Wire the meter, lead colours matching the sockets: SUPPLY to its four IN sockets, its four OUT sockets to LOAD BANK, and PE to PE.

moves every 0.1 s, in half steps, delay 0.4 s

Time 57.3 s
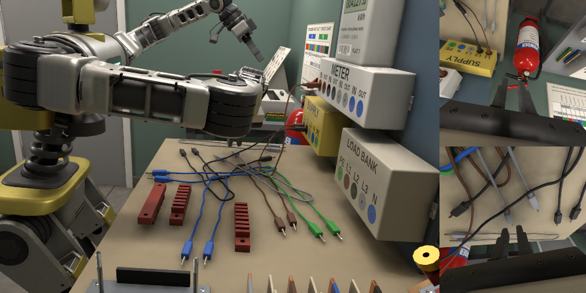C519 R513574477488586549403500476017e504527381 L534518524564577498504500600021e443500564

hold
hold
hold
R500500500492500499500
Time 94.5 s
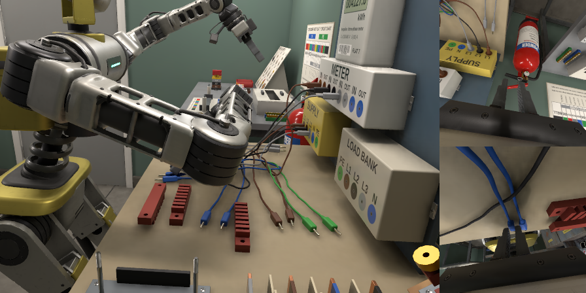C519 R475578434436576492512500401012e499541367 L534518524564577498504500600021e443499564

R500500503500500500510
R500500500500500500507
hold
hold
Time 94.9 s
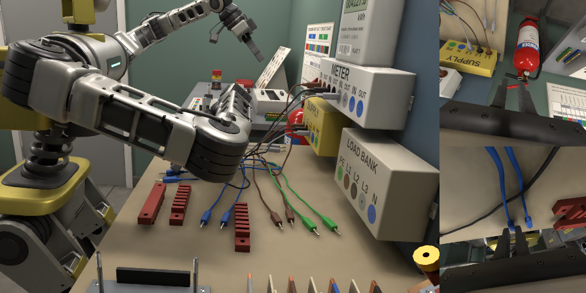C519 R475577437436577492512500401012e500541370 L534518524564577498504500600021e443499564

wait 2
R500504500
R499512498
R499520498
R499516498e499500496
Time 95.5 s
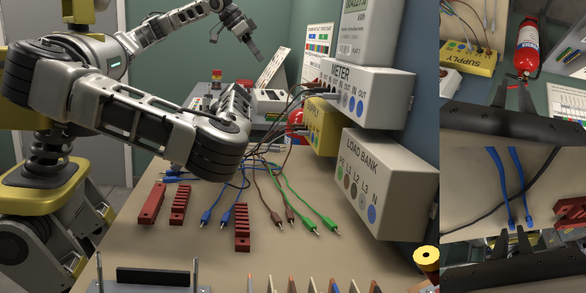C519 R475577437436577492512500401019e500541370 L534518524564577498504500600021e443499564

hold
hold
hold
R500500500500500500481
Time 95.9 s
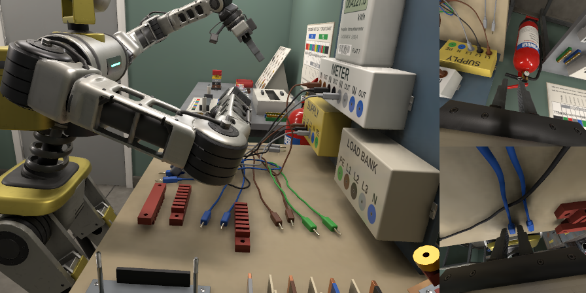C519 R475580437436577492512500401019e500542370 L534518524564577498504500600021e443499564

hold
hold
hold
hold
hold
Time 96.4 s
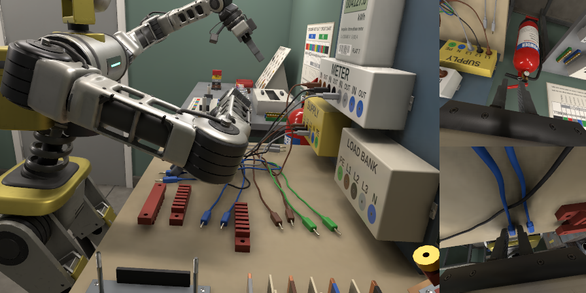C519 R475580437436577492512500401012e500541370 L534518524564577498504500600021e443499564

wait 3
R500502500
hold
hold
R500472500
R501440502
R501414504500506500500e513454501
R503400510500512500500e516428498
R516404518500520500500e513428498
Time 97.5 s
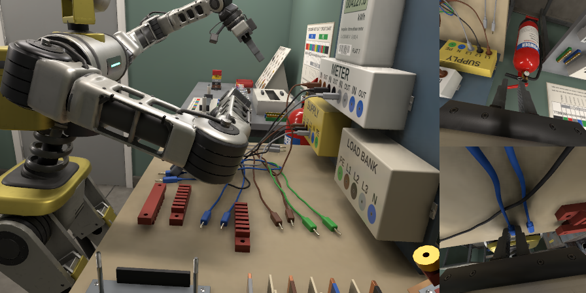C519 R475580437436576492512500401012e500541370 L534518524564577498504500600021e443499564

R527420525500526503500e507448500
R526450526500542503500
R519478523501556502500
R518492519501562502500
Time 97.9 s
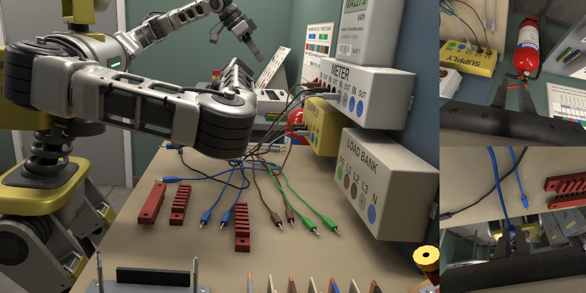C519 R476560438436577496506500400012e502531370 L534518524564577498504500600021e443499564

R520496518501564502500
R521498519500564500500
R524498520500564500500
R527498520501564502500
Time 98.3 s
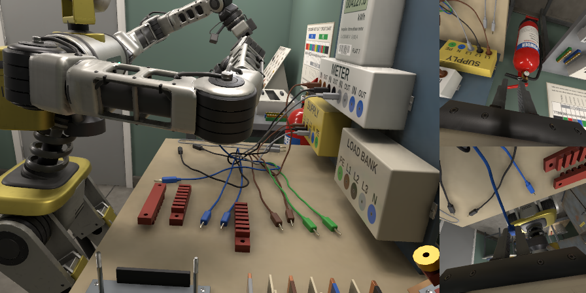C519 R481551444438576518472500404012e502524366 L534518524564577498504500600021e443499564

R528498519503564500500
R531500520500564500500
R534500520500564500500
R535500519500564500500
